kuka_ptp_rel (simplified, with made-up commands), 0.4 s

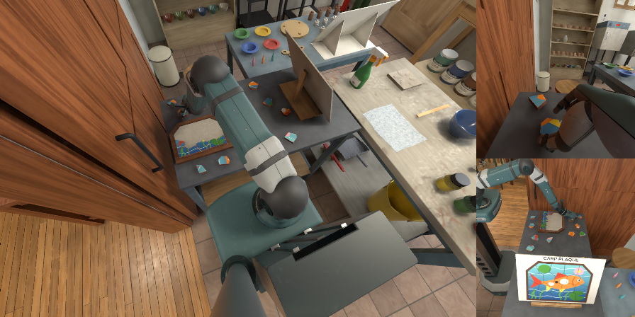R joints -11 63 88 -21 49, 732 163 33, 26 51 -82, 90 -45 1, 32, tips 16 13 124, 15 77 126, 6 44 68. Torso joints 727. Base. Camera -4 149 817, 40 -17 -90, -40 -92 0

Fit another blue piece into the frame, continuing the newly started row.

PTP_REL {A1 -0.98, A2 -0.29, A3 -9.09, A4 19.09, A5 -31.16}
GRIP(44.4)
SET_thumb({thumb_x -0.5, thumb_y -2.5, thumb_z 0.0})
SET_index({index_x 0.0, index_y 4.6, index_z 0.0})
SET_middle({middle_x 0.0, middle_y -0.1, middle_z 4.2})
